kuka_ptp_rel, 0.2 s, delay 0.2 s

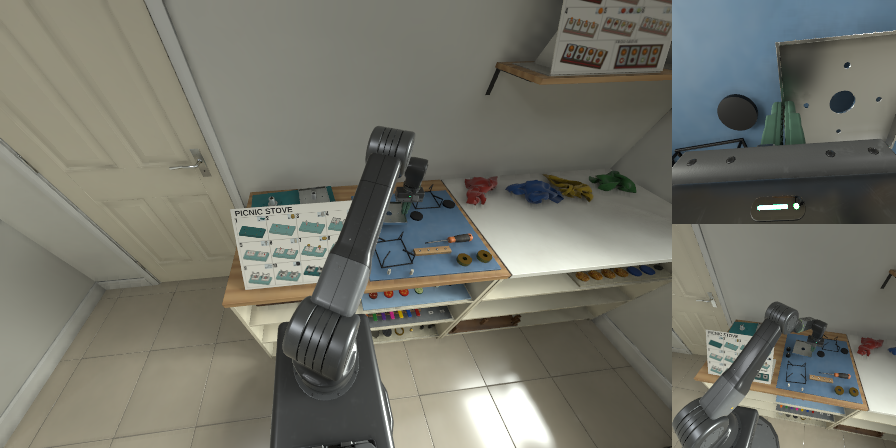R joints 30 69 47 0 63 -22, 625 -401 65, 0 0 -100, 14 99 0, 3. Torso joints 536. Base. Head -6 46. Camera -87 -12 759, 69 -7 -72, -11 -99 0

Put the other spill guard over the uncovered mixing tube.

PTP_REL {A1 -3.80, A2 -1.31, A3 1.12, A4 -0.06, A5 0.07, A6 2.80}
GRIP(0.0)
